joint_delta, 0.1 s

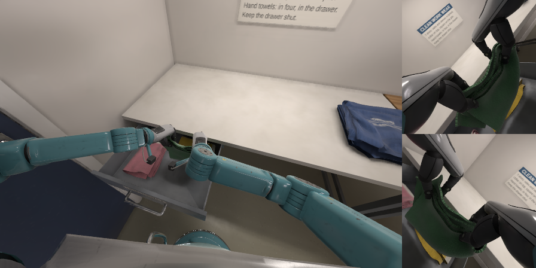R joints 48 7 -74 107 -9 -95 72, 463 43 876, 26 1 -96, 96 4 26, 4, tips 16 31 125, 22 50 126, 5 50 126. L joints 66 58 -87 120 22 -39 56, 489 160 874, 22 -14 -97, -82 51 -26, 4, tips 14 -31 126, 21 -49 125, 3 -50 127. Torso joints 299. Base. Head 5 50. Camera 148 7 1350, 64 6 -77, 9 -100 0

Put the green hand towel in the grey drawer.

R480503485479479526516496t504541480i496473485m501487492 L463494504483458516514496t506456479i497526486m502516491 B500500500
